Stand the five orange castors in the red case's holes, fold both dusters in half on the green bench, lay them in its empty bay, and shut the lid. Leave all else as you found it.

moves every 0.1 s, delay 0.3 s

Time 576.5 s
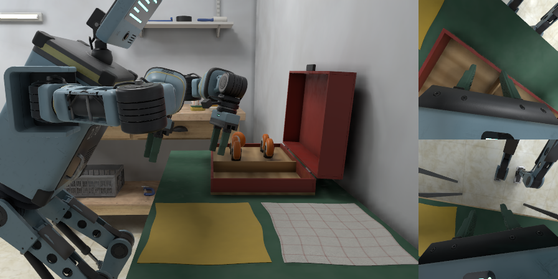C512 R455567496476596488460501592053e465522428 L505569519477597490461500592053e479521592

B522470474
B523467472
B524464471
B526463469
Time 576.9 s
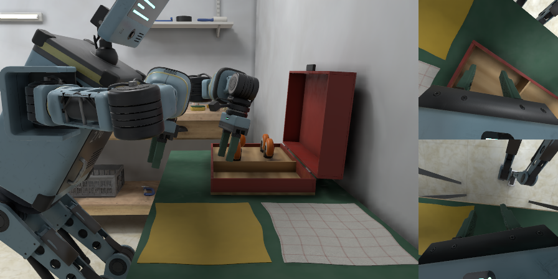C512 R461567477476596490467501595053e465522407 L512569496476597492468500595053e493521570

B527462468
B527462467
B527462468
B526462468
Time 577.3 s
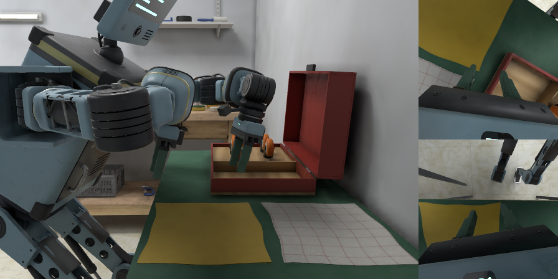C512 R466567453475596493477501597053e464522383 L519569467475597495477499597053e506520543

B526463469
B525465470
B523467472
B522469474
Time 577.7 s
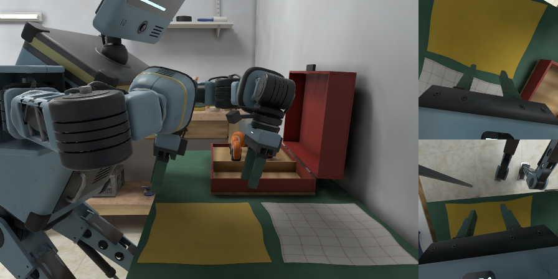C512 R468567431474596495485501599053e461522365 L522569440475597497486499599053e515520521

B520472476
B518475479
B515479482
B513483485
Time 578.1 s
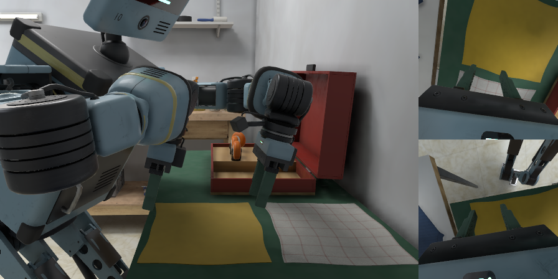C512 R469567410474596497493501600053e456522343 L523569414475597499494499600053e523520494

B510487489
B506491492
B503495496
hold
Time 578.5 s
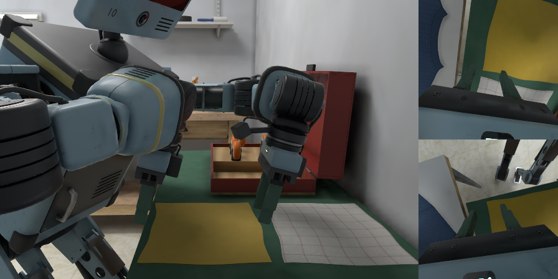C512 R468567396474596499499501600053e451522329 L523569398475597501499499600053e527520476

hold
hold
hold
hold
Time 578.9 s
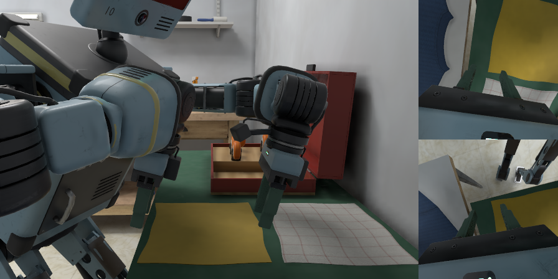C512 R468567394474596499500501600053e450522326 L523569395475597501500499600053e528520471

R501508502 L501508502
R501517504501500500500 L502517504501500500500
R502528507502500500500 L503528507
R503536509 L503536508501500500500
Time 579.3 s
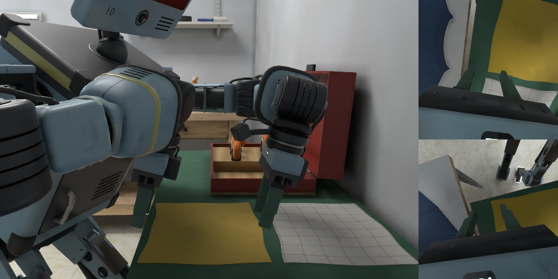C512 R468568394474597499500501600053e450522326 L523569395475597501500500600053e528521471

R503536508502500500500 L503537508501500500500
R502531506 L503531506501500500500e501512503
R501522503 L501522503e500508500
R500514501500500499500 L500514501
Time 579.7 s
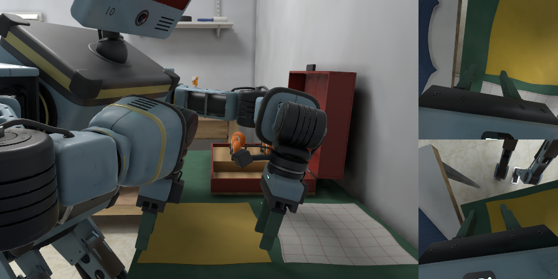C512 R469581397473596500499499600053e451529327 L524582398475597502501498600053e529527473

R500507500 L500508500
R500504500 L500504500
hold
hold
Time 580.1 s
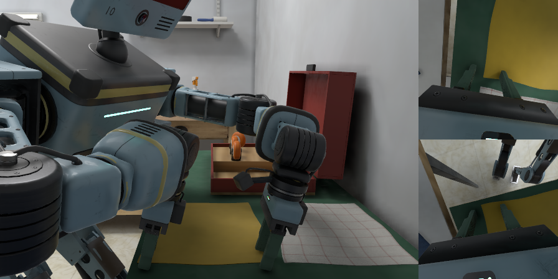C512 R470589398474597501500498600053e451535328 L524591399475597503501497600053e529532474

R500503502 L500504502
R500502506 L500503506
R500502510501500500481 L500503509501500500481
R499502512 L501503511
R499502511501500500466 L501503512501500501463
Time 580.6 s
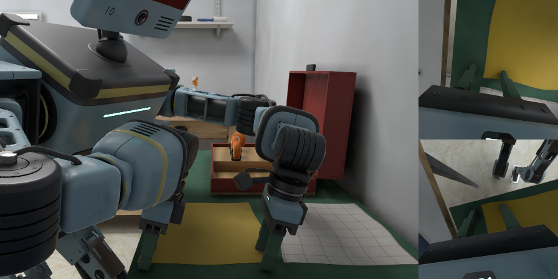C512 R470589398474597501500499600053e452535328 L524591399475597503501498600053e529532474

R499501507500500501500 L501503509500500500500
R500502503500500501490 L501503504500500500490
R500502501500500501492 L501503501500500500492
R500502500499500500494 L501503500500500500493
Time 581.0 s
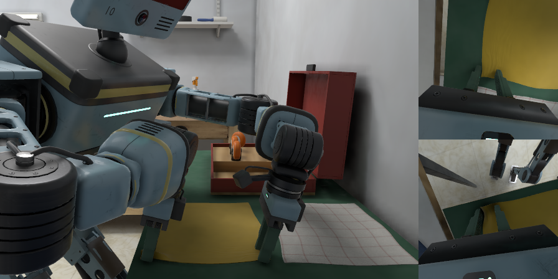C512 R470589402475597502500498600021e455536330 L524591403474597503501497600024e531532478

L500503499
hold
hold
R500498502 L500499501498500500500
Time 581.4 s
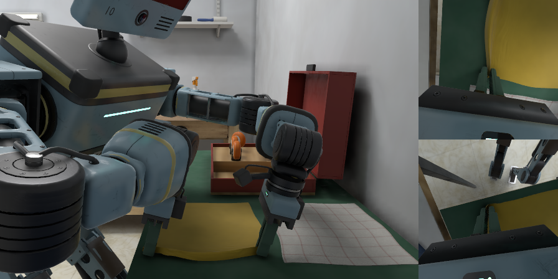C512 R470589403475597502500498600005e456536331 L524591405474597504501496600007e532532480

R500493505499500501490 L500494504497500500500
R500485511 L500485510497500500495
R500477515499500500500 L500477515
R500471520 L500471520499500500500
